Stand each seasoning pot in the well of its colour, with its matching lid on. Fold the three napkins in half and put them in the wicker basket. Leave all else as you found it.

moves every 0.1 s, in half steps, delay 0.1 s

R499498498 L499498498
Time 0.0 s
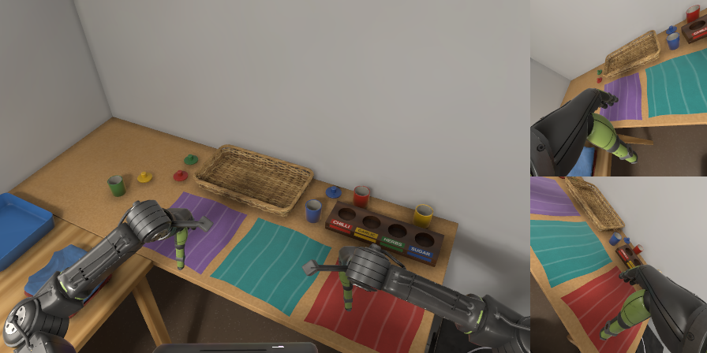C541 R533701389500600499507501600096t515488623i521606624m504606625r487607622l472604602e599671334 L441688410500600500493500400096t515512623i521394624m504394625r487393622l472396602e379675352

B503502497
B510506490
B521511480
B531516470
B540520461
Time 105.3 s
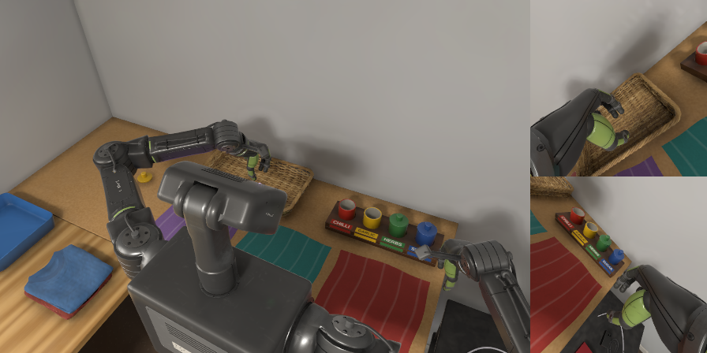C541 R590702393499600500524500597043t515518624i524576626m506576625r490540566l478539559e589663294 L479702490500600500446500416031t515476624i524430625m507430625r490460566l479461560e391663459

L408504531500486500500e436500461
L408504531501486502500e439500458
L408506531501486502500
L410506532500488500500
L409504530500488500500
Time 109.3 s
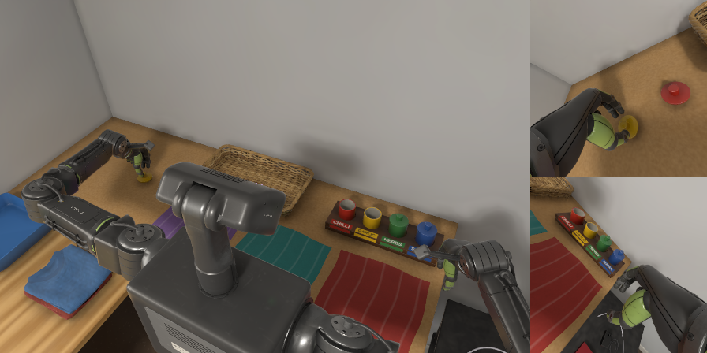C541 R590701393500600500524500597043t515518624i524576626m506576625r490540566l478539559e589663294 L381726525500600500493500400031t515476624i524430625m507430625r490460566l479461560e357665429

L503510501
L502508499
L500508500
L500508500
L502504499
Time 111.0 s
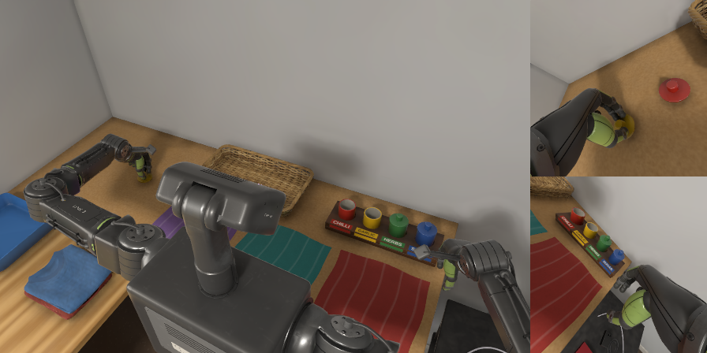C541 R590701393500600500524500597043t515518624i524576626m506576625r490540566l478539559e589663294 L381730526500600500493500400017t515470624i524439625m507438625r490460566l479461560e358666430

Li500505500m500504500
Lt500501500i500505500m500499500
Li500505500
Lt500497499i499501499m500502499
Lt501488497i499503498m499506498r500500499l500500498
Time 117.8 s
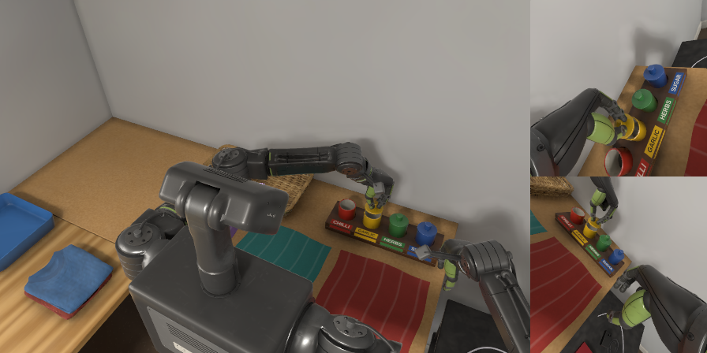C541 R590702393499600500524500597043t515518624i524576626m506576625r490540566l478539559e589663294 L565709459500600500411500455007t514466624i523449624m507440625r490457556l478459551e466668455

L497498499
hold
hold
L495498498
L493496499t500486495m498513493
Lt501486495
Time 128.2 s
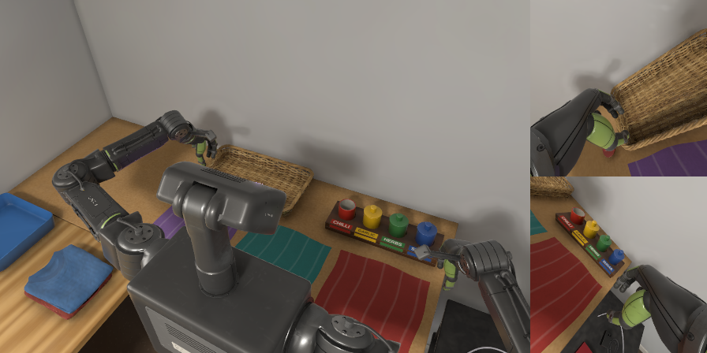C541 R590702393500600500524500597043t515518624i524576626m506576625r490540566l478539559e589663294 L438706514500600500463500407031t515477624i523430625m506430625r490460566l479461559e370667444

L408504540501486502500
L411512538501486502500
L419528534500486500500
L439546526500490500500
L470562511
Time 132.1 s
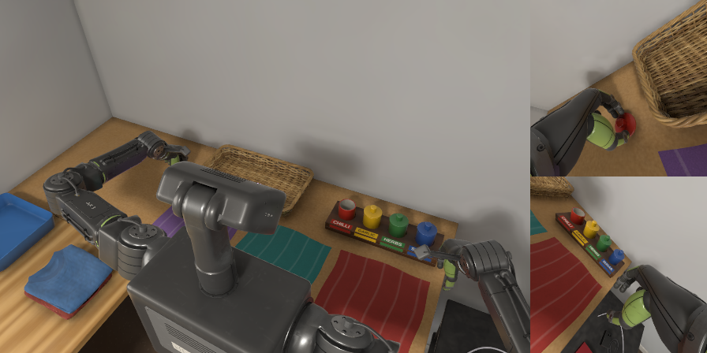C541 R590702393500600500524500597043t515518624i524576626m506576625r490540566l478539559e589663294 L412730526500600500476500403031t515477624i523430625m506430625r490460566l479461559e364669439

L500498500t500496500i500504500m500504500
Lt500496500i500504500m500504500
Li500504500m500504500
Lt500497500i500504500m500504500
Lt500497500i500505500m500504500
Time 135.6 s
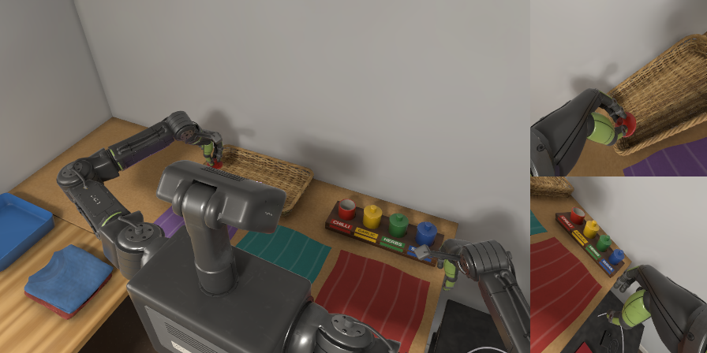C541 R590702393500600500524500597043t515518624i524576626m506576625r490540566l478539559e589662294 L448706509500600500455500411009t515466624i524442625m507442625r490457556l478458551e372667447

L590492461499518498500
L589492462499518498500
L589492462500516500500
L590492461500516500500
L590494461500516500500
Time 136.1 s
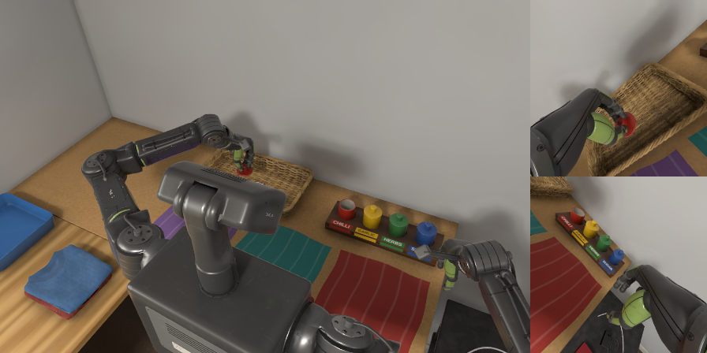C541 R590702393500600500524500597043t515518624i524576626m506576625r490540566l478539559e589663294 L473704499500600500441500419009t515466624i524442625m507442625r490457556l478458551e386668456

L589496462499516498500e562496528
L589496462499516498500
L588498460500518500500
L588498460502518499500
L589498462502516499500
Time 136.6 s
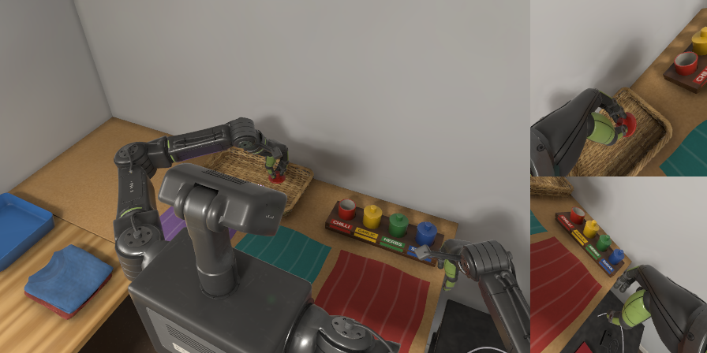C541 R590702393500600500524500597043t515518624i524576626m506576625r490540566l478539559e589664294 L495703489500600499431500428009t516466624i524442625m507442625r490457556l478458551e404667464

L589498462500516500500
L588498460500518500500e581494507
L588498460499518498500e576492503
L586496461501516497500
L586498461501516497500
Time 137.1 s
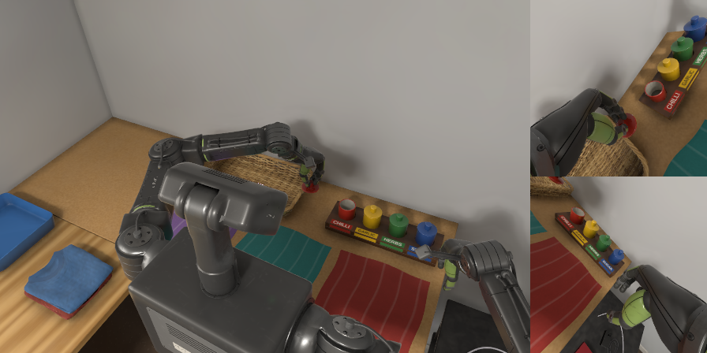C541 R590702393499600500524500597043t515518624i524576626m506576625r490540566l478539559e589664294 L520703479499600500420499441008t517465624i524444625m507441625r490457556l478458551e426667466

L587496463502516499500
L580504467500516500500t500483494i498508497m499510496
L566516472499514498500
L543524482499508498500
L517524493
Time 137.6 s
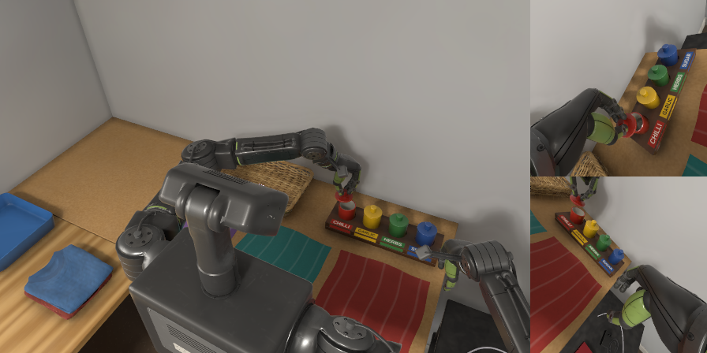C541 R590702393499600500524500597043t515518624i524576626m506576625r490540566l478539559e589664294 L545705468500600500411500455008t517465624i524444625m506441625r490457556l478458551e447668463

L502518499
L496508500502500499500
hold
hold
Lt499483494
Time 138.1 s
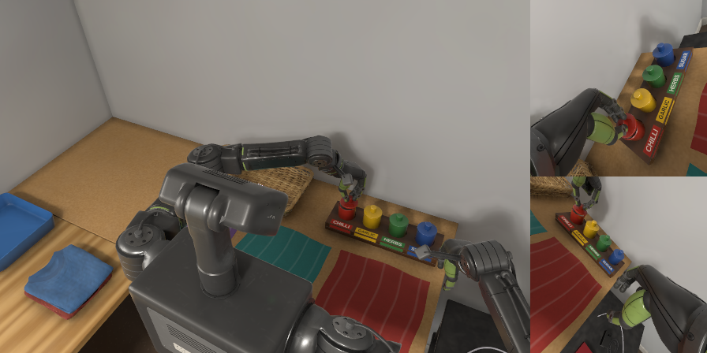C541 R590702393499600500524500597043t515518624i524576626m506576625r490540566l478539559e589664294 L548709468500600500410500456008t517465624i524444625m506441625r490457556l478458551e449670462

L498496501
hold
L497500504
L496502505
L495504503
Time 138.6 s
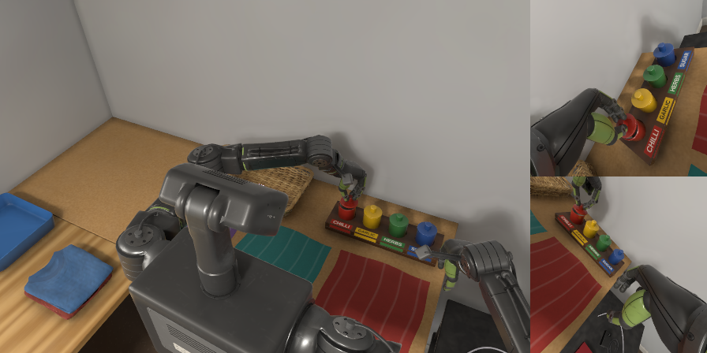C541 R590702393499600500524500597043t515518624i524576626m506576625r490540566l478539559e589664294 L548710468500600500410500456008t516465624i524445625m506441625r490457556l478458551e449670462

L496502502
L496504502
L497506499
L497508499
L497510499
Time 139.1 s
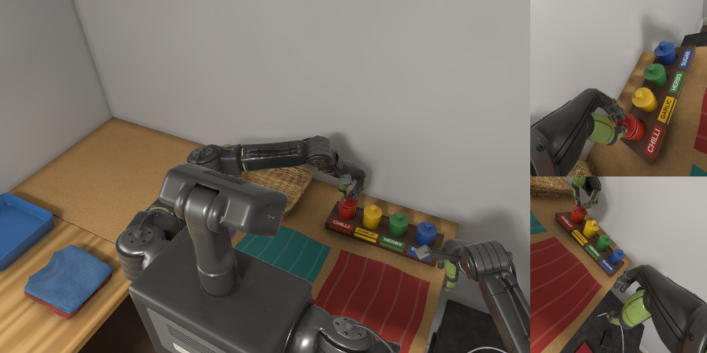C541 R590702393499600500524500597043t515518624i524576626m506576625r490540566l478539559e589664294 L548710469501600501410501456008t516466624i524445625m506441625r490457556l478458551e449671462

L497498499500500500500
hold
hold
hold
hold
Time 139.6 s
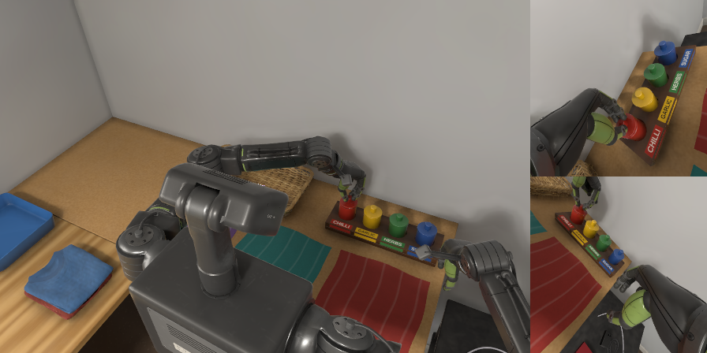C541 R590702393499600500524500597043t515518624i524576626m506576625r490540566l478539559e589664295 L548711469501600501410501456008t515466624i524445625m506441625r490457556l478458551e449671462

hold
L497496499
hold
L496496500498500501500
L495496498
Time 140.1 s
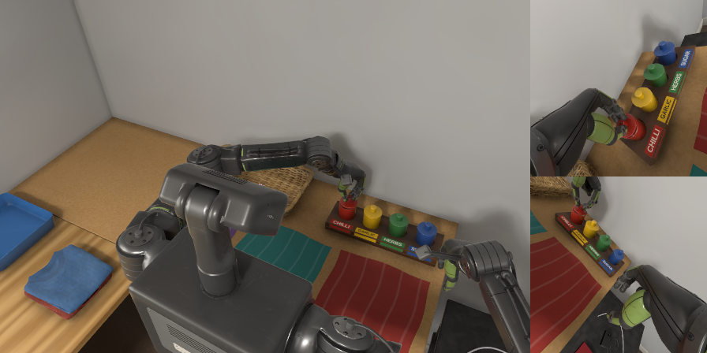C541 R590702393499600500524500597043t515518624i524576626m506576625r490540566l478539559e589664294 L548710469500600500410501456008t515466624i524445625m506441625r490457556l478458551e449671462

L495496496
L495498496
hold
L496502497
hold
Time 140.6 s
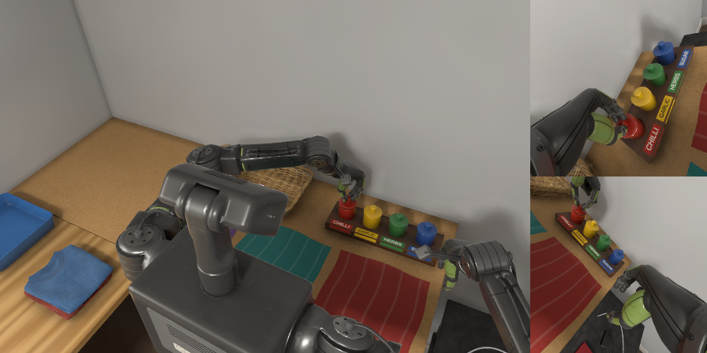C541 R590702393499600500524500597043t515518624i524576626m506576625r490540566l478539559e589664294 L547710468500600500410500456008t515466624i524445625m506441625r490457556l478458551e448671463

L497502499
L497502499
L497502499
L497502499
L497502499
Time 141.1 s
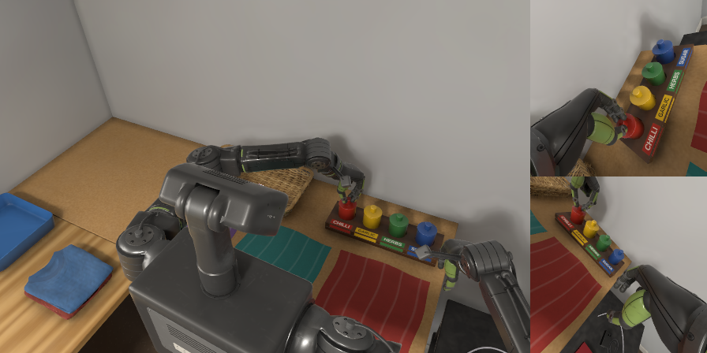C541 R590702393499600500524500597043t515518624i524576626m506576625r490540566l478539559e589664294 L547712468500600500410500456008t515466624i524445625m506441625r490457556l478458551e448672463

L497502499t500482493i498506498m500511495
L497504499
L497506499
L497498499500500500500
hold
hold
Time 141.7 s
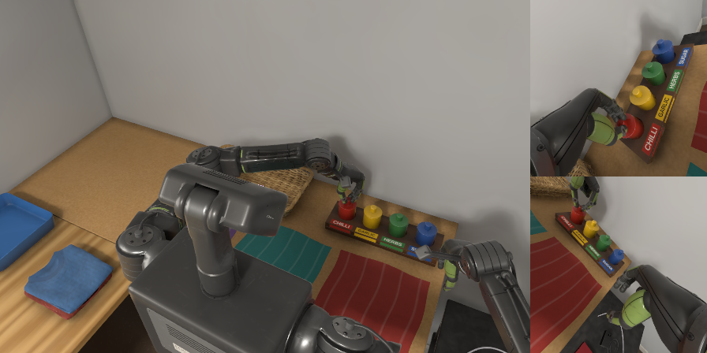C541 R590702393499600500524500597043t515518624i524576626m506576625r490540566l478539559e589664295 L547712468500600500410500456008t515466624i523445625m506441625r490457556l478458551e448672463

hold
L497498499
hold
hold
L497500499
L497502499
hold
L497504499
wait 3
L496502500t500488496i499504498m500507497
L496500500t500497499i500501499m500502499
Lt500501500i500498500m500498500
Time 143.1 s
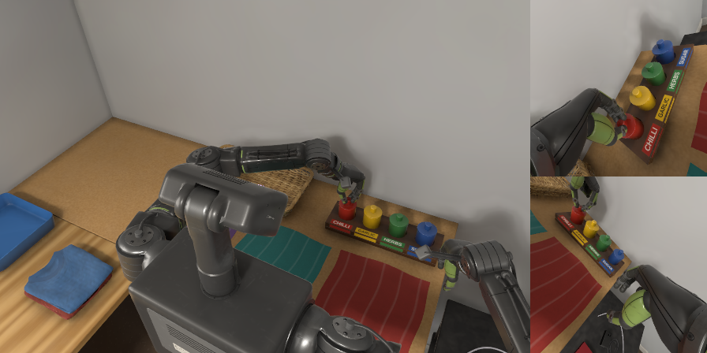C541 R590702393499600500524500597043t515518624i524576626m506576625r490540566l478539559e589664295 L547712468501600500410501456008t515466624i523445625m506441625r490457556l478458551e448672463

Lt500503500i500496500m500496500
Lt500506500i500491500m500493500r500500501l500500501
Lt500509500i501487500m500491500r500502504l501502503
Lt500506500i500490501m500494500r500501504l501503504
Lt500502500r500502507l500501503
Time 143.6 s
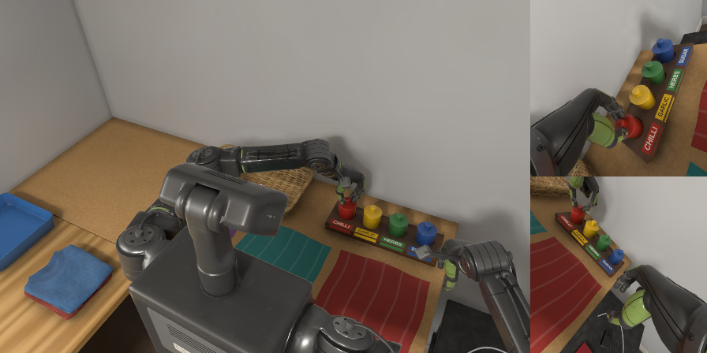C541 R590702393499600500524500597043t515518624i524576626m506576625r490540566l478539559e589664295 L547712468500600500410500456022t514472624i524437625m507434625r490458557l478458552e448672463

Ll500501502
Lr500500504l500500502
Lr500500502
L496496500r500500502l500500502
hold
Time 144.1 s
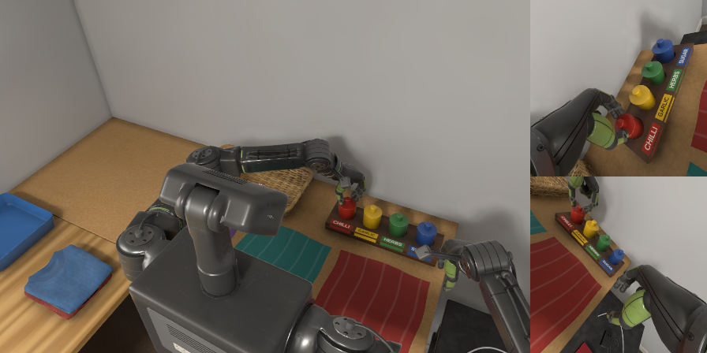C541 R590702393499600500524500597043t515518624i524576626m506576625r490540566l478539559e589664294 L547712468500600500410500456028t515475624i524431626m507431625r490459564l478460556e448672463

Ll500500502
Lr500500501
hold
R497494499 L497494499l501500501
R497482499e500484500 L497482499e502484499
R497464499e500466500 L497464499e502466499
R497450499e500456500 L497452499l500501501e502454499
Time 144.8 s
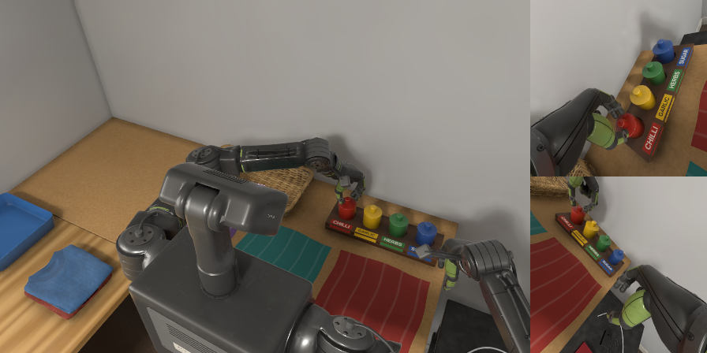C541 R590700393499600500524500597043t515518624i524576626m506576625r490540566l478539559e589663295 L547711468500600500410500456028t515475624i524431626m507431625r490460566l479460559e448671463

R497446499e501458502 L497446499e504452498
R497450499e501458502 L497450499e504456498
R497454499e500458500 L497454499e504458498
R497456499e500456500 L497458499e502458499
R497462499e499456498 L497462499e502458499
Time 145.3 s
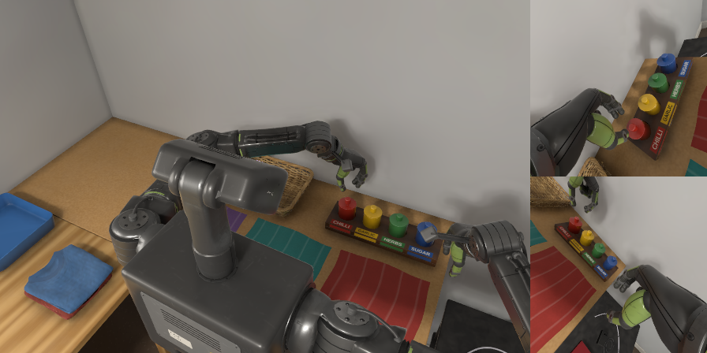C541 R590687393499600500524500597043t515518624i524576626m506576625r490540566l478539559e589651295 L547697468500600500410500456028t515475624i524431626m507431625r490460566l478461560e448659463

R497472499e499460498 L496474497e502468499
hold
hold
L497498499
hold
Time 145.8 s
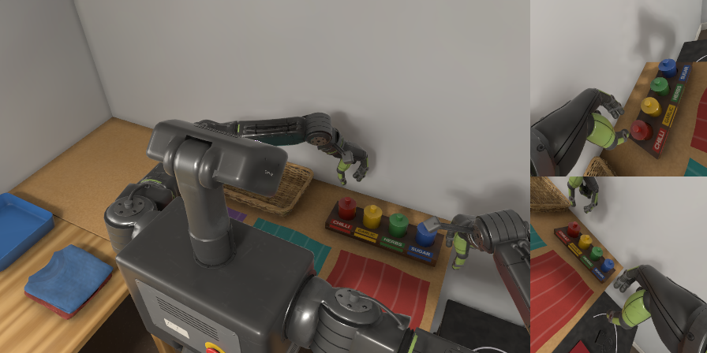C541 R590682393499600500524500597043t515518624i524576626m506576625r490540566l478539559e589643294 L547693468500600500410500456028t515475624i524431626m507431625r490460566l478461560e448652463

hold
hold
Lt500506502i500493502m500497501r500501502
Lt500518502i499483502m499486502r500503515l501503507
Lt500530500i498471500m498477502r498485543l500496530
Lt501531497i498471497m498473501r496450553l497469547
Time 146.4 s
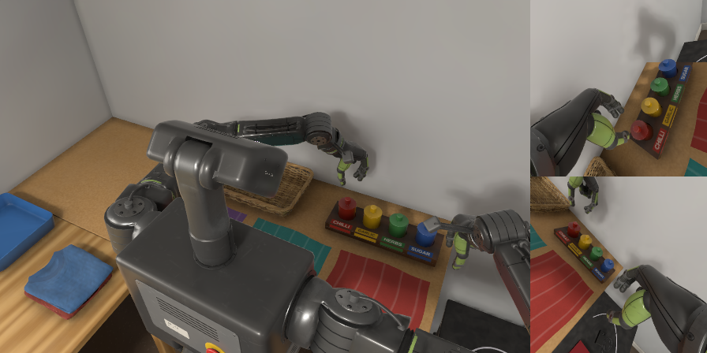C541 R590682393499600500524500597043t515518624i524576626m506576625r490540566l478539559e589644294 L547692468500600500410500456040t514481626i523424627m506427626r490461570l479462561e448652463

Lt501522497i498482497m498475498r497434539l492438536
Li499490498r500453515l493439514
Lr501478500l497466498
Lr501490498l500488495
Ll500495497
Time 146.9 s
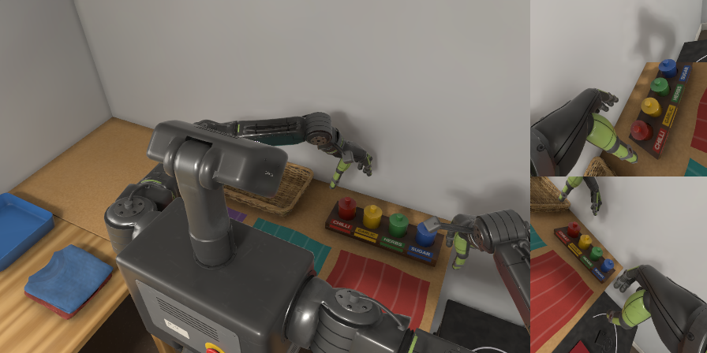C541 R590682393499600500524500597043t515518624i524576626m506576625r490540566l478539559e589644294 L547692468500600500410500456096t515512623i521394624m504395625r488401623l472401605e448652463

Ri500501500 Lr500495499l500495497
Rt500495501i500506501m500503500r500499502
Rt500485501i499514501m500512501r500497515l501498509
Rt500476500i498523500m499522501r497518545l500503531
Rt500475498i497522498m498524500r496546553l496531547
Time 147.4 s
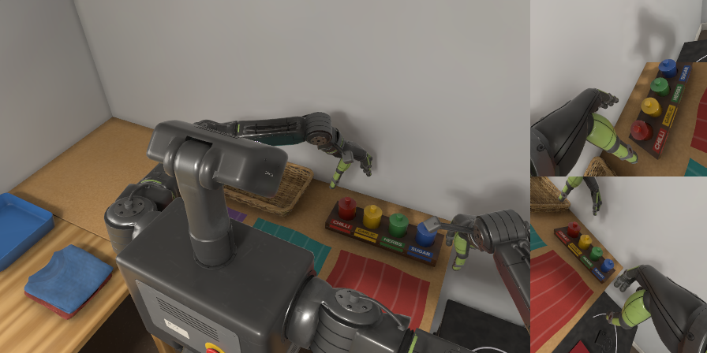C541 R590682393499600500524500597053t515513625i524582627m506579626r491538570l479538561e589644294 L547692468500600500410500456096t515512623i521396625m504394625r488394622l472398603e448652463

Ri498514498m498519499r496561539l491562535
Ri499508498r500548513l493561513
Rm500505499r501526501l495538496
Rr501513498
R495498498i500499500m500500499l500504498 L496498497i500499500l500499499
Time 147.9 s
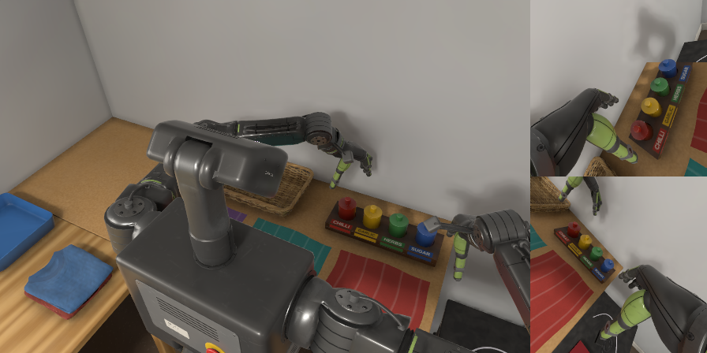C541 R590682393499600500524500597096t515488623i521605624m504606626r487599623l472600604e589644294 L547692468500600500410500456096t515512623i521396625m504394625r488394622l472397603e448652463

R492502498t501500500m500499500r500503499 L495500491500498500500
R489510497500502500500t500503501i500498501m500497500r500498500l500499501 L491504480500496500500t500499500i500501500m500501500r500502500l500499500
R483520493 L487510464500492500500t500493502i500504501m500503500
R477528492501502502500t500506501i500498500m500495500r500495500l500497502 L484514449499488498500t500496501m500505500r500505500l499500500
R474534489501504502500t500503501i500499500m500499500r500496500l500497502 L482518440499486498500
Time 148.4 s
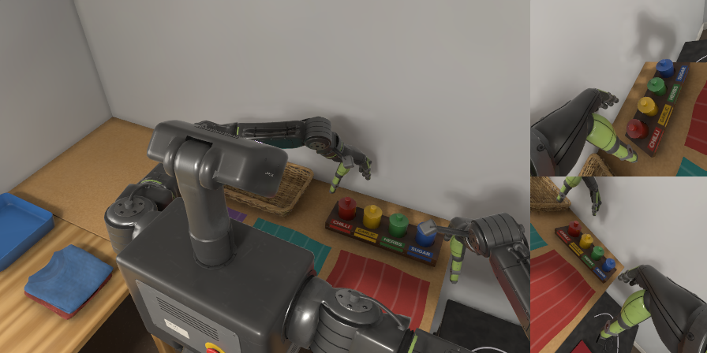C541 R588684393499600500524500597096t515490624i521602625m504604625r488604622l472603603e589643293 L545694464500600500412500453096t515510623i521397625m504395625r488395622l472398603e447653463

R469536489501504502500t500507501i500498500m500498500r500495500l500496502 L480522432497484499500t500498500i500502500m500501500r500505500l500502501
R468540490501504502500t500505500i500496500m500495500r500496500 L479522430497484499500t500493502i500504501m500501501l500503501
R469540489501506502500t500504500r500496500l501498501 L479522430500484500500t500495500i500505500m500506500r500505500l500502501e515510494
R471540488501506502500t500502499i500496500m500495500r500496500 L481522431500486500500t500495501i500502500m500503500l500503502
R471540488502504504500t500503499i500492499m500495500r500496500l501493503 L481522431497486499500t500503499i500498499m500501500r500501500l500504502
